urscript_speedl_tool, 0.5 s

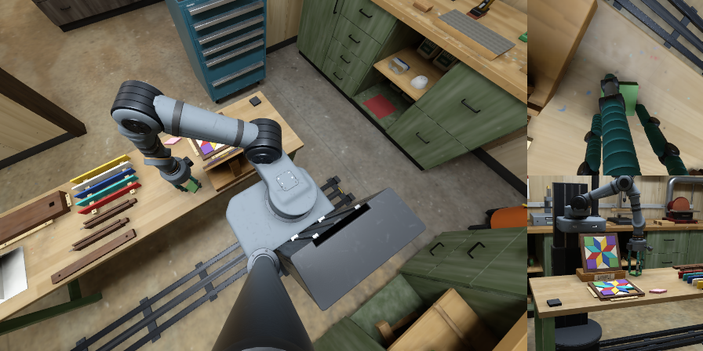R -350 817 271, 0 100 0, 30 0 -96, 64. Base. Camera 839, 0 93 36, 100 0 0

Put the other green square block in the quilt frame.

speedl(in_tool([-0.002, -0.003, -0.032, 0.00, 0.00, -0.01]), a=5)
rq_move(144)
set_base([0.000, 0.000, 0.000])
